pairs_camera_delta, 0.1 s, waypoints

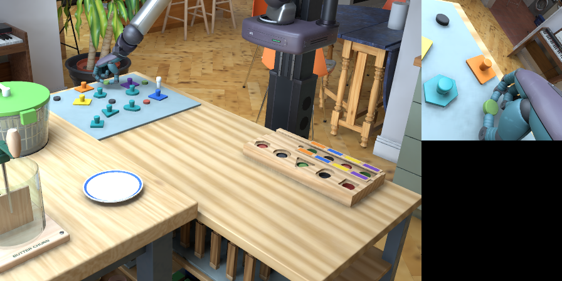R -409 -221 1976, -4 89 46, -97 -15 21, 12, tips 17 25 107, 18 61 108, 7 44 69, -10 40 62, -21 40 56. Base. Camera 751, 4 -89 -46

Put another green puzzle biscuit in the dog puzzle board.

position x=+22 y=-19 z=-26 rotation rx=+0.1 ry=+0.0 rz=+0.4 grip=-4 thumb thumb_x=+0 thumb_y=+2 thumb_z=-1 index index_x=+1 index_y=-4 index_z=-2 middle middle_x=+0 middle_y=+0 middle_z=+0 ring ring_x=+0 ring_y=+0 ring_z=-2 little little_x=+1 little_y=+0 little_z=-1 | base forward=+0 left=+0 turn_left=+0.0
